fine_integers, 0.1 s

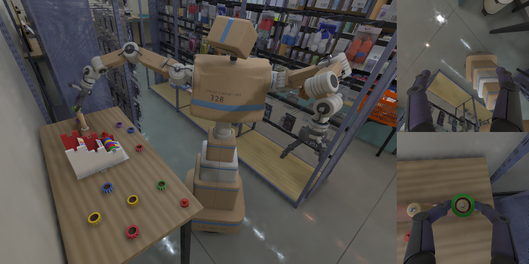R 73 -899 134, 34 -47 -82, -81 -58 0, 38, tips 0 -27 146, 0 27 146. L 453 280 235, 0 0 -100, 0 -100 0, 126, tips 0 75 146, 0 -74 147. Base. Camera 1060 -108 772, -80 -4 -60, -8 100 5
7270,-89911,13445,24560,-12593,7813,3795,0,-2749,14570,0,2706,14600,45313,27988,23460,-31403,5,32,12610,0,7455,14602,0,-7404,14656,0,0,0

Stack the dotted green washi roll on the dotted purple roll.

7192,-89911,9682,24544,-12594,7803,2350,0,-1696,14287,0,1144,14197,45313,27973,23466,-31405,6,28,12610,0,7455,14602,0,-7404,14656,-12,-6,-2
